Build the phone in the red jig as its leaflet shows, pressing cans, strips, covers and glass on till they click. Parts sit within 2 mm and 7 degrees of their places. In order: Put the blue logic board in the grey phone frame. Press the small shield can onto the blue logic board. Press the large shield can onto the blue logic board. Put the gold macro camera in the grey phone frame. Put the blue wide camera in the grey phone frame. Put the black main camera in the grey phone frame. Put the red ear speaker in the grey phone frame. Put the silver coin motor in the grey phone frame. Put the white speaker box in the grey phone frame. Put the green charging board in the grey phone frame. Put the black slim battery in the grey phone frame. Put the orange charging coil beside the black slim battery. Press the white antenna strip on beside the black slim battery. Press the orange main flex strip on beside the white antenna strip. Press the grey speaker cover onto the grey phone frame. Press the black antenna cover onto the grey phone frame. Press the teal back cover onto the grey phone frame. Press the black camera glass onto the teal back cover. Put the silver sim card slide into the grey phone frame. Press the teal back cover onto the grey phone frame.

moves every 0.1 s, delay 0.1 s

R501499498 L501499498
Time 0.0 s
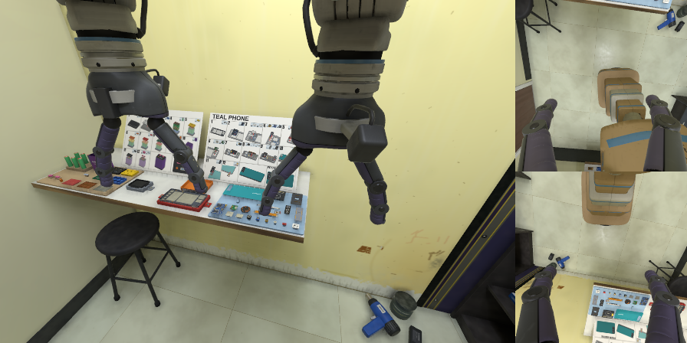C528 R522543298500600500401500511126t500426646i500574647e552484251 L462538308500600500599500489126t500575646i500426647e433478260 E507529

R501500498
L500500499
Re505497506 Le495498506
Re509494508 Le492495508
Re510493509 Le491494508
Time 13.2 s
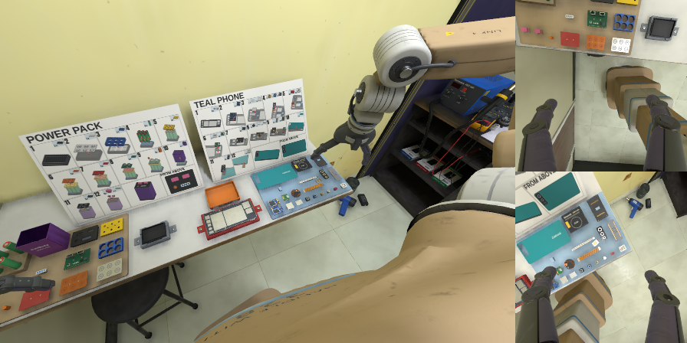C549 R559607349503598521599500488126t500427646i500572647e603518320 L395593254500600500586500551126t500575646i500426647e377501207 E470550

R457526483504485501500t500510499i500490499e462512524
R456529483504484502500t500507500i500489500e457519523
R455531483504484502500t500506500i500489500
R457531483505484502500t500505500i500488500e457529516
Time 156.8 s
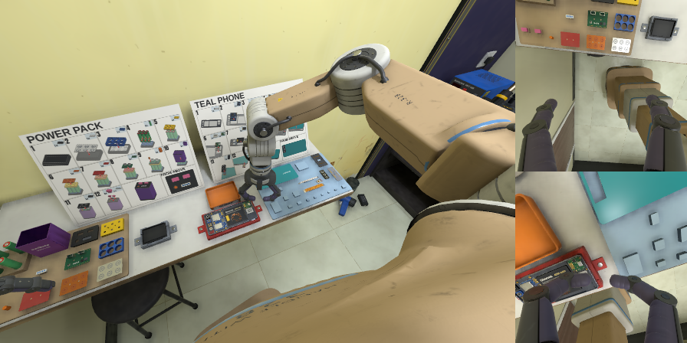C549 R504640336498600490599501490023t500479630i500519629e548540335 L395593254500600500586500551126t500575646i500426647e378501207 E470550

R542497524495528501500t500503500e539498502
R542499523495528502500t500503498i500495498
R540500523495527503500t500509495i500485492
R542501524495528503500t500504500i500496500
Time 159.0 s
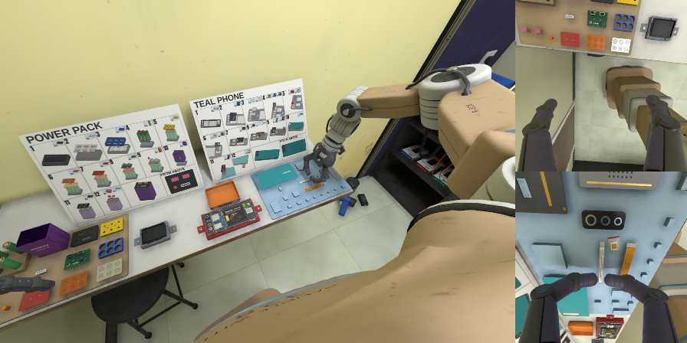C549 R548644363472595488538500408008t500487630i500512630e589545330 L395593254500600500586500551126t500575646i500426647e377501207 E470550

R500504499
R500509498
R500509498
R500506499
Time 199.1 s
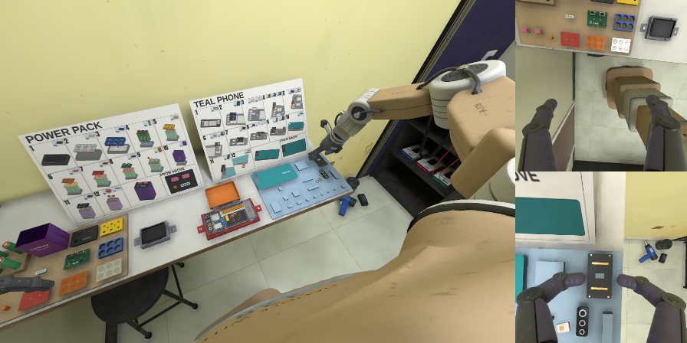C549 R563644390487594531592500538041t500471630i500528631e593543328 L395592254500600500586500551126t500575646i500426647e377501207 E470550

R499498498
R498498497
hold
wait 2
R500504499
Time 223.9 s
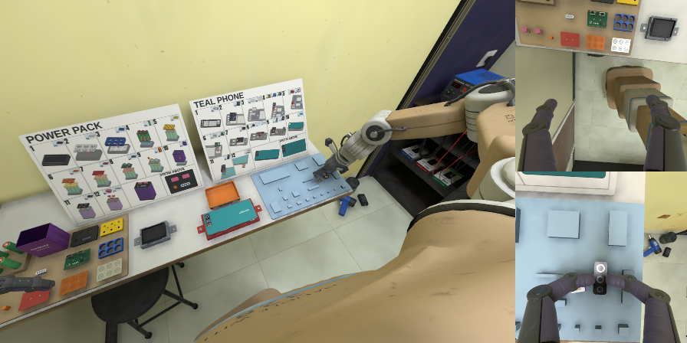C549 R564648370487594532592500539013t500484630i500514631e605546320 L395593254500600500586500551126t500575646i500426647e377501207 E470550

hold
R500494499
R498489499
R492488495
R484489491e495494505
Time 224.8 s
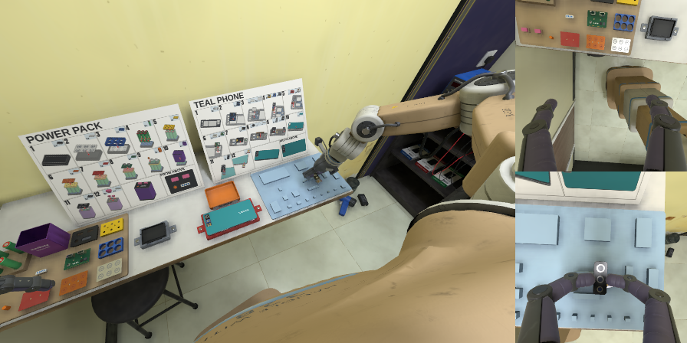C549 R550643364486594532592500539013t500484630i500514631e601544323 L395593254500600500586500551126t500575646i500426647e377501207 E470550

R443494471
R443495472
R444496472
R445497472e438504513
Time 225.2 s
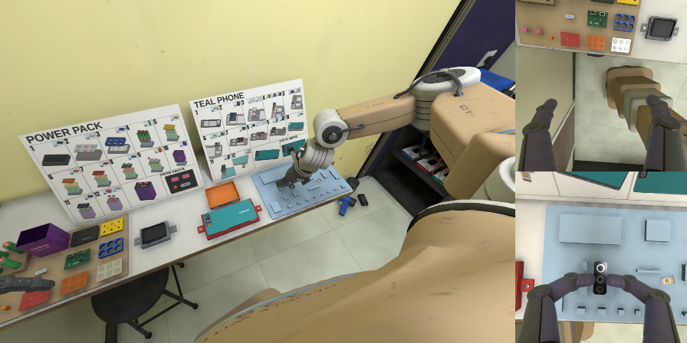C549 R526641352486594532592500539013t500484630i500514631e583547332 L395593254500600500586500551126t500575646i500426647e377501207 E470550

R445497472
R444498472
R444499472
R445500472
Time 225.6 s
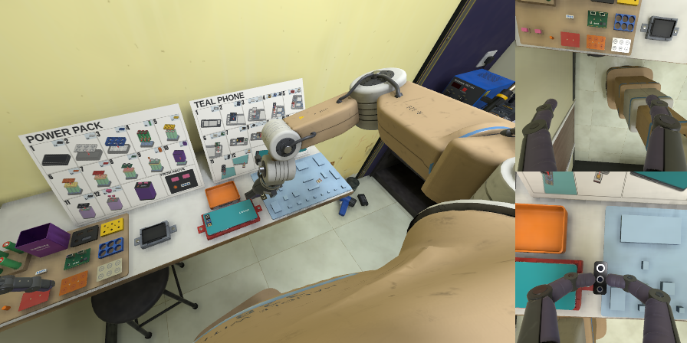C549 R502640340487594532592500539013t500484630i500514631e556549334 L395593254500600500586500551126t500575646i500426647e378501207 E470550

R446501472
R446502473
R449502474
R455503476
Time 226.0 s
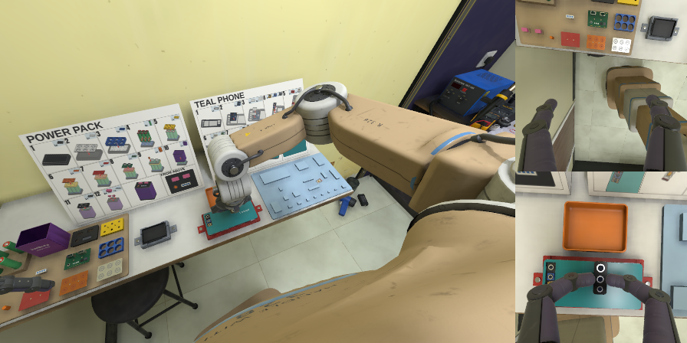C549 R477641328487594532592500539013t500484630i500514631e529553326 L396593254500600500586500551126t500575646i500426647e378501207 E470550

R469505483
R481506490
R493503496
hold
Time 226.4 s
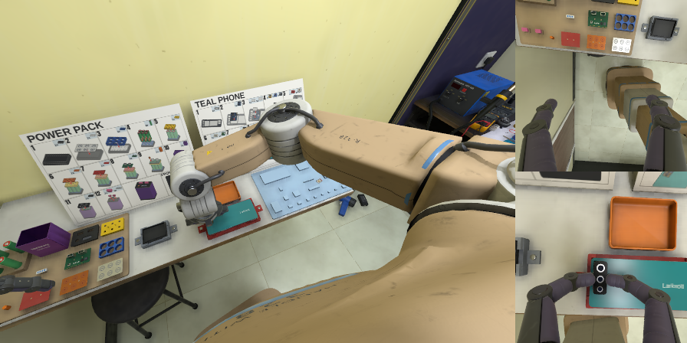C549 R462644321488594532592499539013t500484630i500514631e516555317 L396593254500600500586500551126t500575646i500426647e378501207 E470550

hold
hold
hold
hold
R502499500
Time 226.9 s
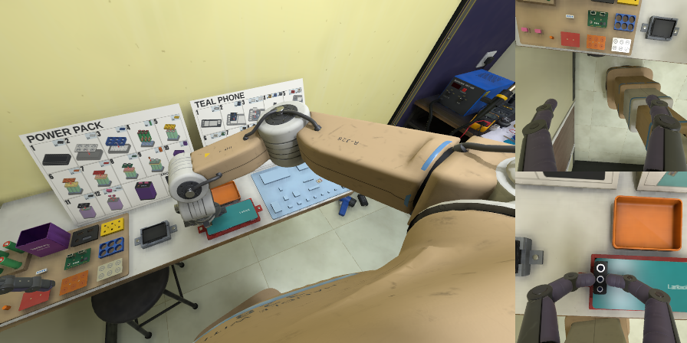C549 R461644320487594532592500539013t500484630i500514631e515555316 L396593254500600500586500551126t500575646i500426647e378501207 E470550

R503499501
R503499500
hold
hold
R502500500
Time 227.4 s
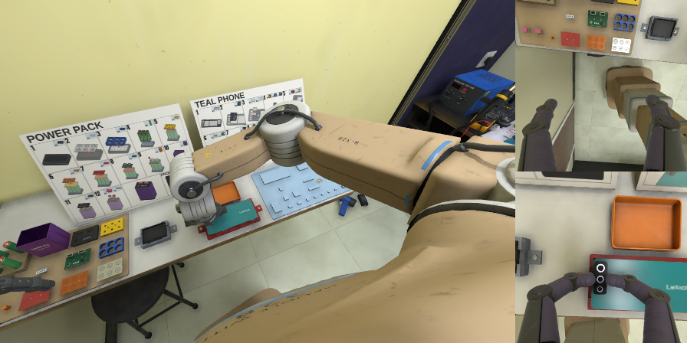C549 R462644320487594532592500539013t500484630i500514631e515555316 L396593254500600500586500551126t500575646i500426647e378501207 E470550

R502502500499501501500
R501503501499501502500
R501502500500501502500
R501501500
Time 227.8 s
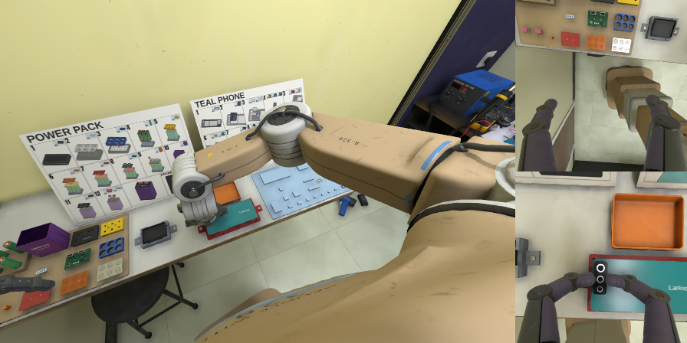C549 R462645321486594531592501538013t500484630i500514631e516556317 L396593254500600500586500551126t500575646i500426647e378501207 E470550

hold
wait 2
Rt500501499i500499499
Rt500501500i500499500
Rt500498500i500502500
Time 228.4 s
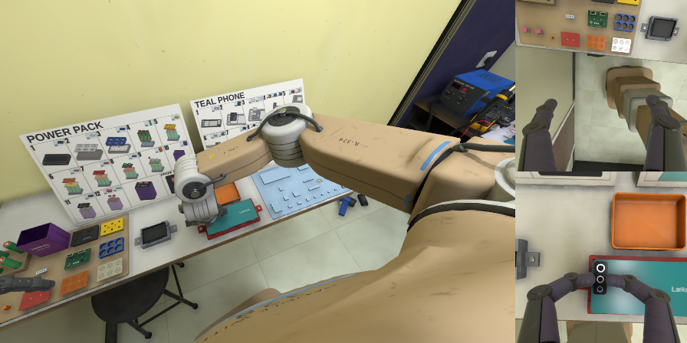C549 R462646321485594531593502538013t500484630i500514631e517556317 L396593254500600500586500551126t500575646i500426647e378501207 E470550

Rt500496500i500503500
Rt500497500i500504500
Rt500499500
hold
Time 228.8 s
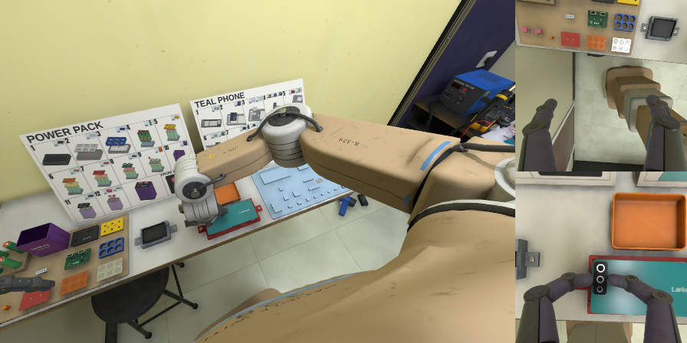C549 R462646321485594531593502538020t500481630i500517631e517556317 L396593254500600500586500551126t500575646i500426647e378501207 E470550

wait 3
R502496499t500501500i500499500
R501493500t500506500i500495500
R499494503
R498497505500500499500i500495500
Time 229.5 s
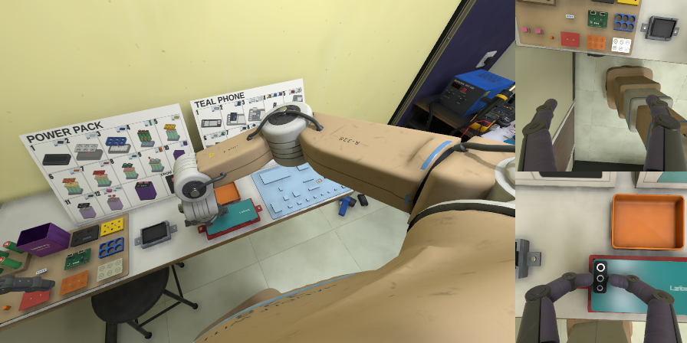C549 R462645321485594531593502538017t500483630i500517631e517556317 L396593254500600500586500551126t500575646i500426647e378501207 E470550

R499500504t500503500i500495500
R501502501501500499500t500503500i500495500
R502504499t500503500i500495500
R502504499500500500500t500504500i500495500
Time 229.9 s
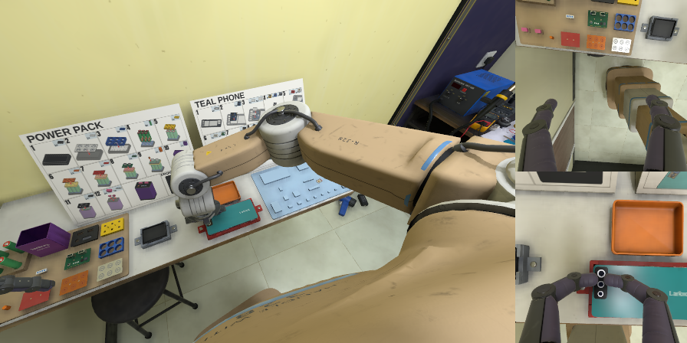C549 R461645322487594532593500538006t500488630i500510631e515556316 L396593254500600500586500551126t500575646i500426647e378501207 E470550

R502502500i500495500
R502500500t500497500i500504500
R501494500t500495501i500506501
R501488500i500507501
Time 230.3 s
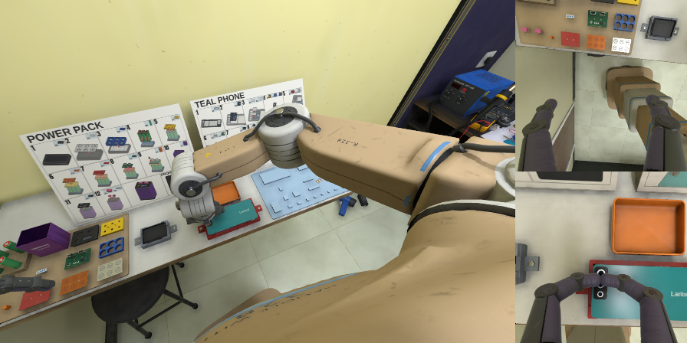C549 R461646323487594532593500538000t500491629i500507630e515556316 L396593254500600500586500551126t500575646i500426647e378501207 E470550

R502489500i500503500
R502495499t500501500
Ri500499500
hold
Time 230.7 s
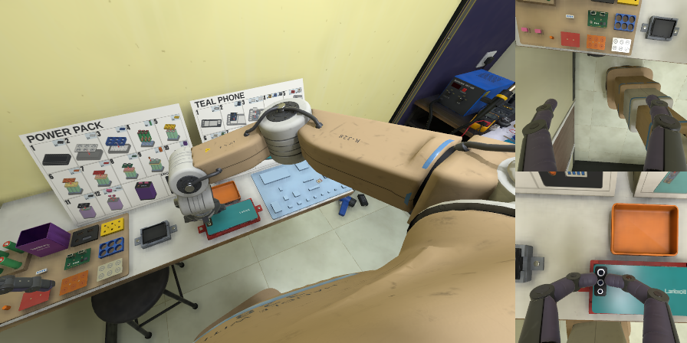C549 R461643323487594532593500538009t500487630i500512631e515554317 L396593254500600500586500551126t500575646i500426647e378501207 E470550

R503498500t500499500
R509495503499503500500t500499500
R517492507498506500500
R531492512497512499500e517488516
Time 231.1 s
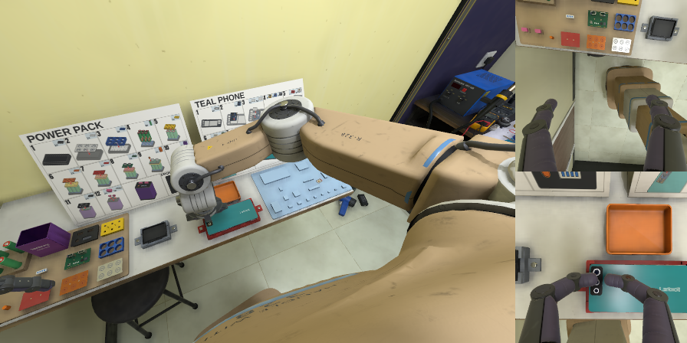C549 R463642324488594531594501535008t500487630i500512631e517554318 L396593254500600500586500551126t500575646i500426647e378501207 E470550

R545494518496517499500i500501500e521480520
R552495521495520499500e528479522
R555496521494521499500t500499500i500502500e534484521
R556497522494521499500e542492520
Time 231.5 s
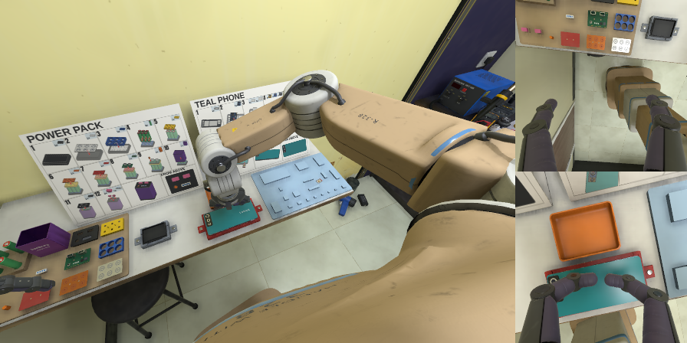C549 R482640332496596528600501510009t500487630i500512631e526547326 L396593254500600500586500551126t500575646i500426647e378501207 E470550

R556498523494522499500t500498500
R556499523493522500500t500499500
R555500522494521501500t500499500i500501500
R556501522495521501500
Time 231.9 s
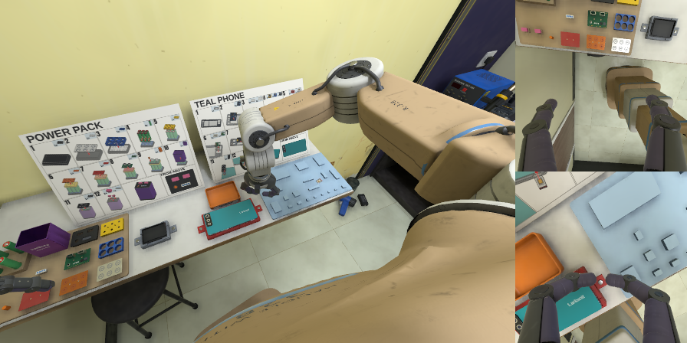C549 R507639342504598518597501477012t500486630i500514631e547544334 L395593254500600500586500551126t500575646i500426647e378501207 E470550

R555501521495520501500t500499500i500502500
R555502522495521502500t500499500
R555503522495521503500t500498500
R555504522495521503500
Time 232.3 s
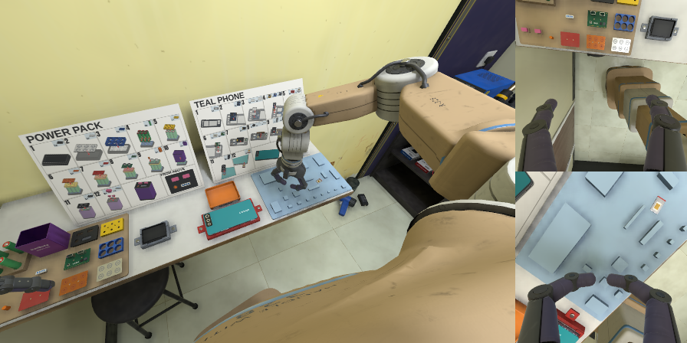C549 R531641352505599509585501447014t500485630i500515631e569544335 L395593254500600500586500551126t500575646i500426647e378501207 E470550

R553504521496520503500t500499500
R552505520496520503500
R545506517497517503500
R533507512499512502500
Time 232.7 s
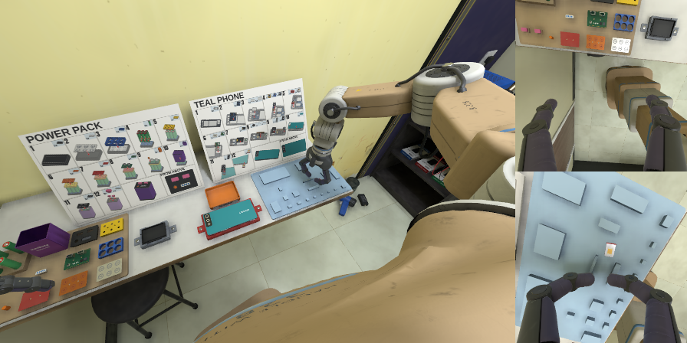C549 R553643361502600501565500424016t500483630i500516631e586545331 L395593254500600500586500551126t500575646i500426647e377501207 E470550

R519506507500507501500
R508503503
R502500500500501500500
hold
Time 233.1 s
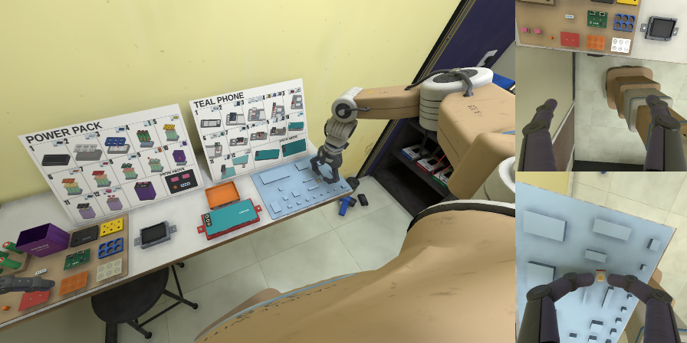C549 R561646364500600500558500418016t500483630i500516631e589546329 L395593254500600500586500551126t500575646i500426647e377501207 E470550

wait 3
R499498498
R498497498
R498497498
hold
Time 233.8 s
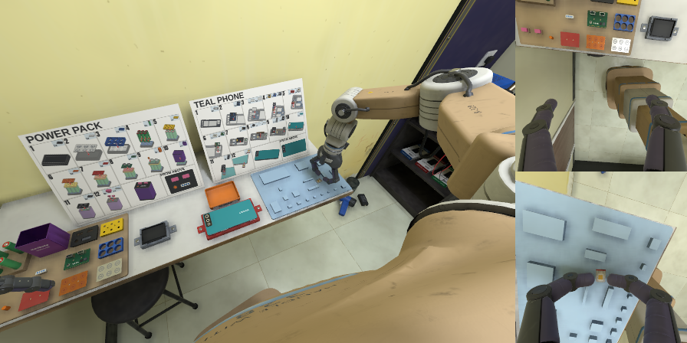C549 R560646364500600500557500418016t500483630i500516631e589546329 L395593254500600500586500551126t500575646i500426647e377501207 E470550

hold
hold
R500505498
R500510498
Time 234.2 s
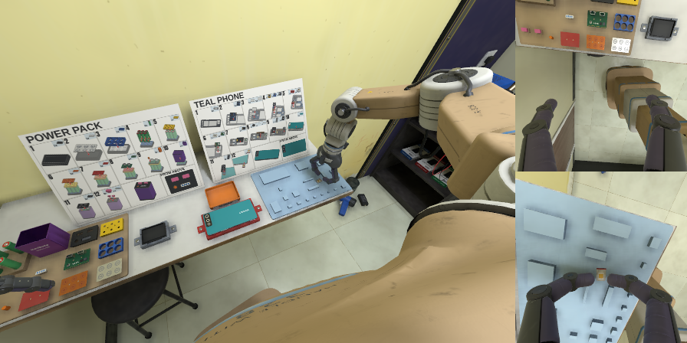C549 R560646364500600500557500418016t500483630i500516631e589546329 L395593254500600500586500551126t500575646i500426647e377501207 E470550

R500510499
R500506499
R500502499
hold
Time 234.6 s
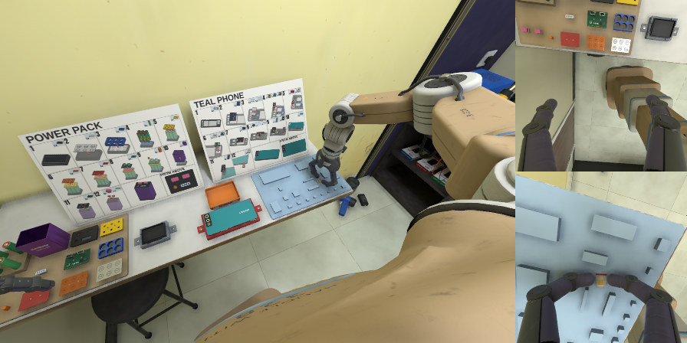C549 R560650364500600499557500418016t500483630i500516631e588548330 L395593254500600500586500551126t500575646i500426647e377501207 E470550

hold
Rt500505500i500495500
hold
Rt500505500i500495500
Rt500501500i500498500
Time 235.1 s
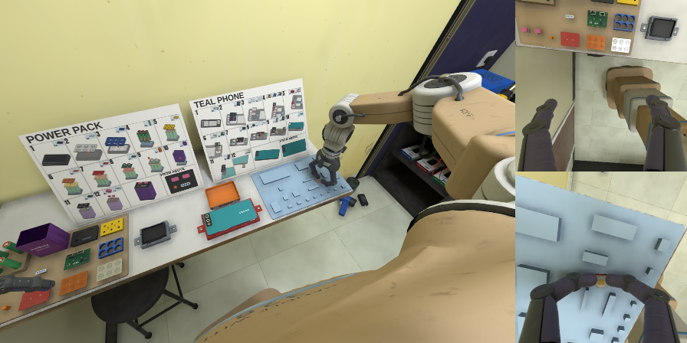C549 R560650364500600500557500418010t500487630i500513631e588548330 L395593254500600500586500551126t500575646i500426647e377501207 E470550

Rt500500499i500497498
Rt500502498i500494497
hold
R500498499
R500492499
R500485498500501500500e502491501
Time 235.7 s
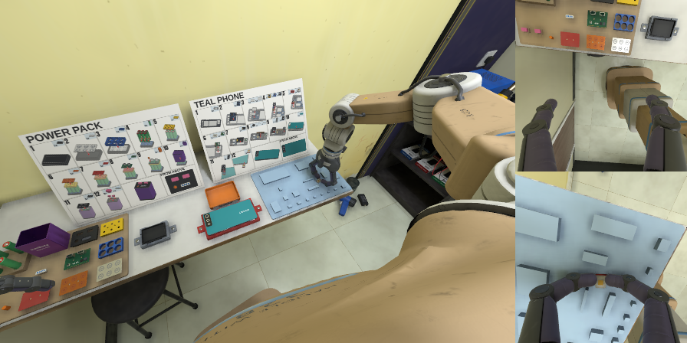C549 R560650364500600500557500418010t500487630i500513630e588548330 L395593254500600500586500551126t500575646i500426647e377501207 E470550

R498484497500504500500e501490501
R494488497500508500500
R488491495500516500500
R483493493500522500500
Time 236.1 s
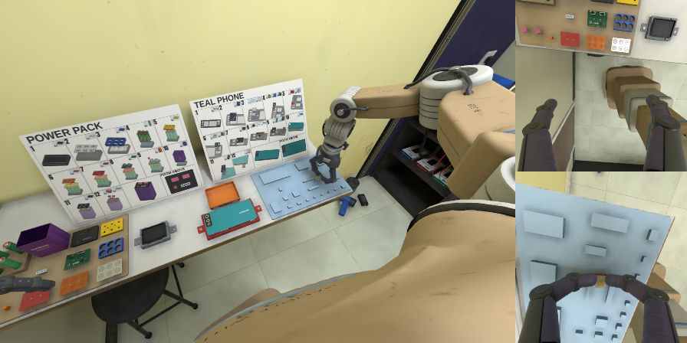C549 R558645363500600500549500413010t500486630i500512631e589545330 L395593254500600500586500551126t500575646i500426647e377501207 E470550

R480494492500526500500
R479495492500527500500
R479495492500528500500
R480496492499528500500
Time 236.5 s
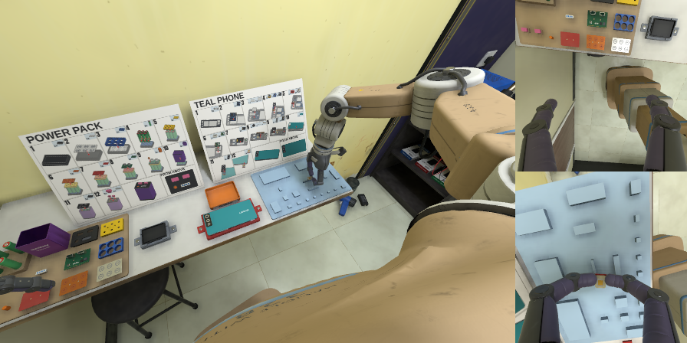C549 R550643360500600500511500401010t500486630i500512631e586546330 L395593254500600500586500551126t500575646i500426647e377501207 E470550

R479497492499528500500
R479498492500528500500
R480499492500527500500
R480500492500528500500
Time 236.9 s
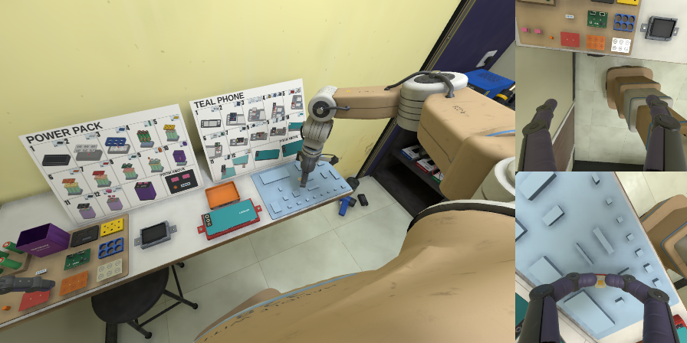C549 R540643357500600500469500405010t500486630i500512631e582548332 L395593254500600500586500551126t500575646i500426647e377501207 E470550

R480500492500528500500
R479501492500527500500
R480502492500527500500
R481502492500527500500e483505502
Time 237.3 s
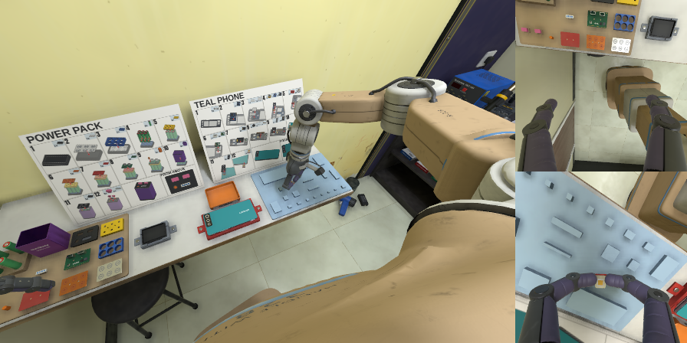C549 R532643355500600500436500423010t500486630i500512630e575552333 L395593254500600500586500551126t500575646i500426647e378501207 E470550

R481504492500526500500e481505502
R483504494500523500500
R488506495500517500500
R493506496500510500500
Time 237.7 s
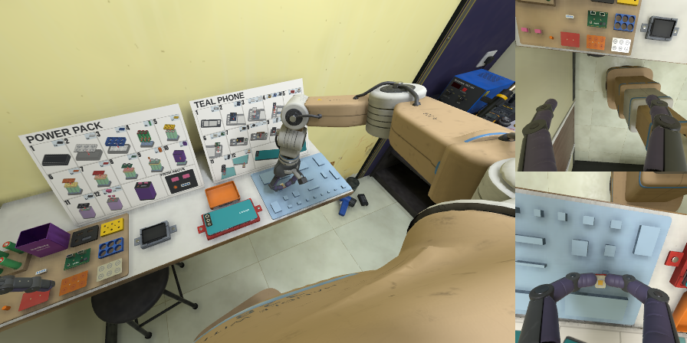C549 R523646352500600500410500456010t500486630i500512630e569554333 L395593254500600500586500551126t500575646i500426647e378501207 E470550

R497503498501504500500
hold
hold
hold
hold
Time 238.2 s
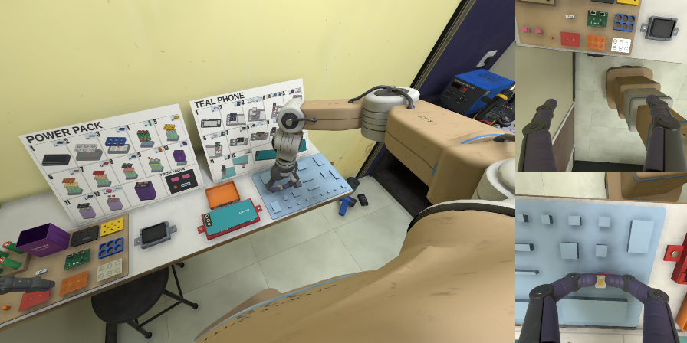C549 R522647351500600500408500461010t500486630i500512630e567556333 L395593254500600500586500551126t500575646i500426647e378501207 E470550

hold
R502499499
R502499499500501500500
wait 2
R500500499
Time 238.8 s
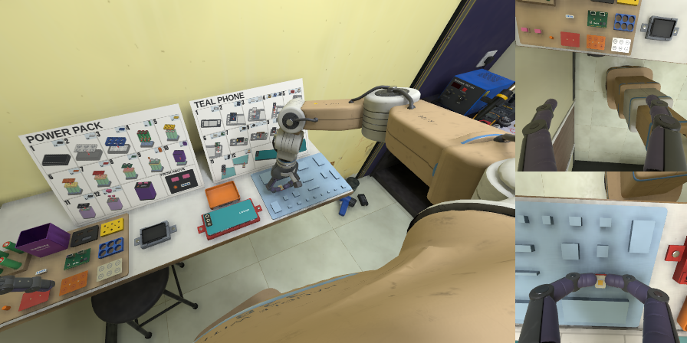C549 R522648351500600500408500462010t500486630i500512630e567556333 L395593254500600500586500551126t500575646i500426647e378501207 E470550

R500501499
R500501500
R500501500
hold
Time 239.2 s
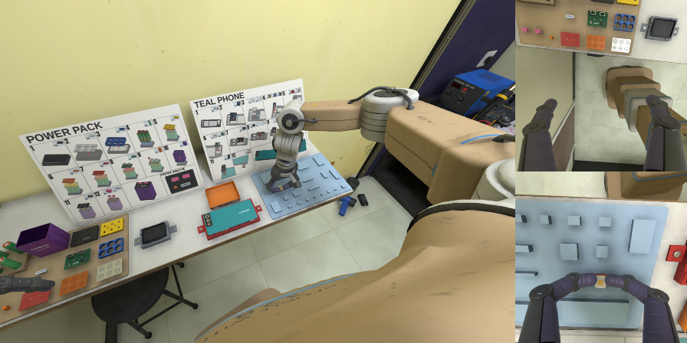C549 R522648351500600500408500462010t500486630i500512630e566556333 L395593254500600500586500551126t500575646i500426647e378501207 E470550

R501499499
R501499499
hold
Ri500496499
Rt500501500i500499500
Rt500499500i500501500
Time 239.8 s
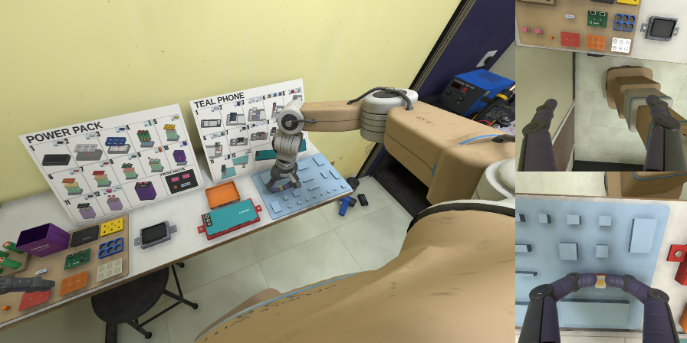C549 R522649351500600500408500462010t500486630i500513631e566556333 L395593254500600500586500551126t500575646i500426647e378501207 E470550

Rt500496500i500503500
Ri500504500
Rt500498500
hold
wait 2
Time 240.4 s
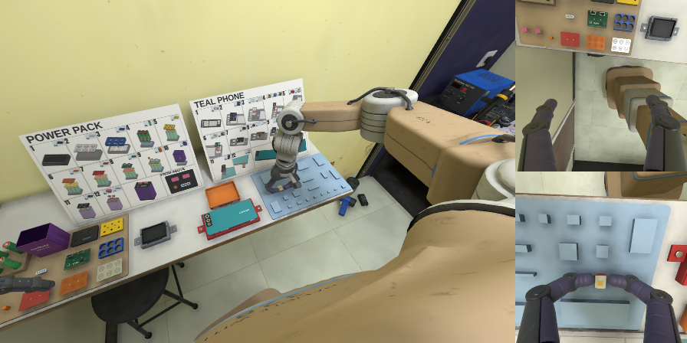C549 R522649351500600500408500462017t500483630i500516631e566557333 L395593254500600500586500551126t500575646i500426647e378501207 E470550

hold
R501493499i500499500
R501488499500499500500e499490503
R500490499500496500500
R500496499500492500500
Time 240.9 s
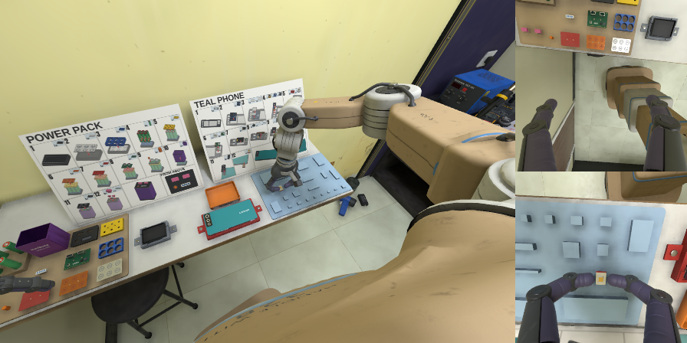C549 R522646351500600500408500460016t500483630i500516631e567554333 L395593254500600500586500551126t500575646i500426647e378501207 E470550

R501498499500485500500
R501498499500479500500
R500498499500475500500
R500498499500473501500
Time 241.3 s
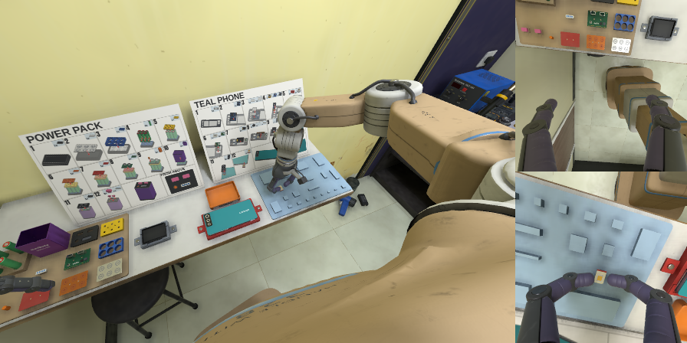C549 R522646351500600500421500439016t500483630i500516631e567553334 L395593254500600500586500551126t500575646i500426647e378501207 E470550

R501499499500473500500e496493502
R501499499500474500500
R500498499500473500500
R500498499500473500500i500501500
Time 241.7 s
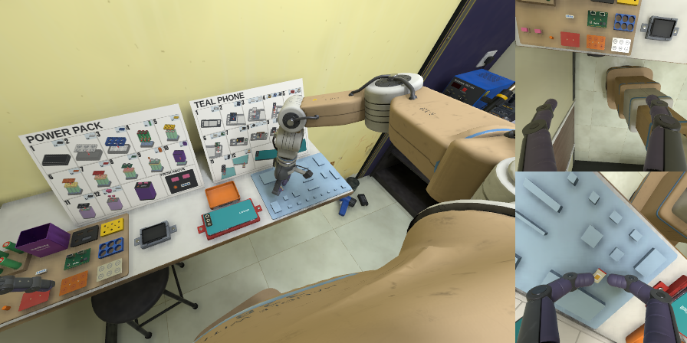C549 R522646351500600500452500412016t500483630i500516631e566550334 L395593254500600500586500551126t500575646i500426647e378501207 E470550

R500498498500473500500
R501498498500474500500
R501498499500474501500
R501498500500474501500
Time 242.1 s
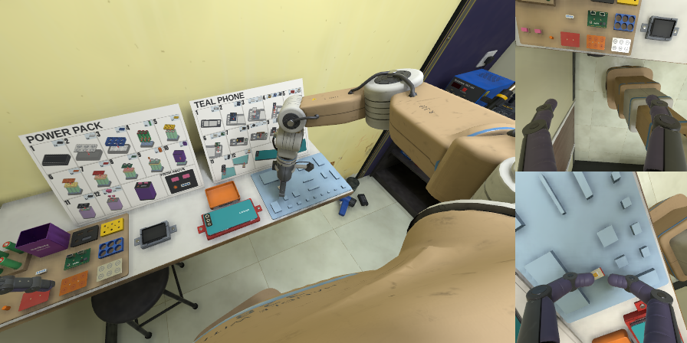C549 R522645351500600500492500400017t500483630i500516631e566549335 L395593254500600500586500551126t500575646i500426647e378501207 E470550

R501498499500474500500
R500498498501473500500
R500498499501474500500
R501498499500474500500
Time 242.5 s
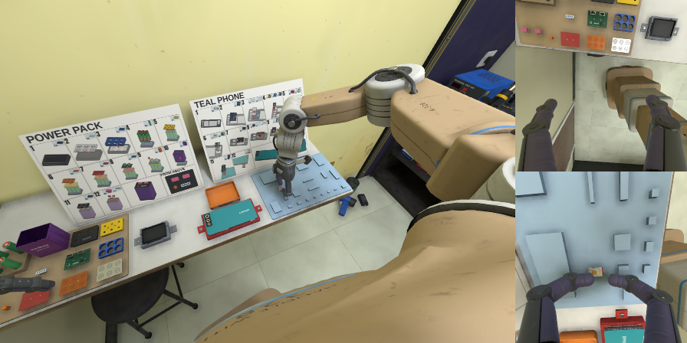C549 R522645351499600500532500405017t500483630i500516631e566547335 L395593254500600500586500551126t500575646i500426647e378501207 E470550

R501499499500474500500
R500498499500474500500
R501498499500473500500
R501498499500473500500e495493501
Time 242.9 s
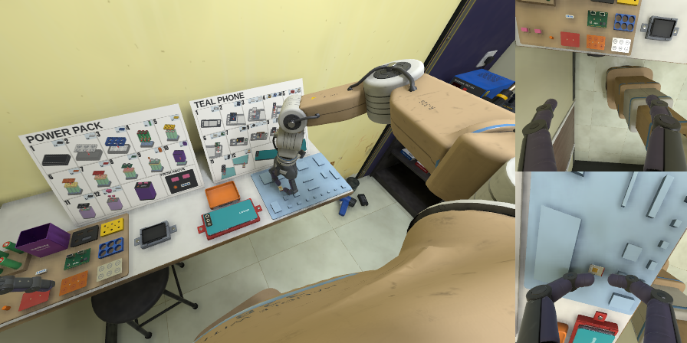C549 R522645351499600500567500426017t500483630i500516631e565546335 L395593254500600500586500551126t500575646i500426647e378501207 E470550

R501498499500474500500
R500498499500474500500
R501499499501473500500
R501498499501473501500
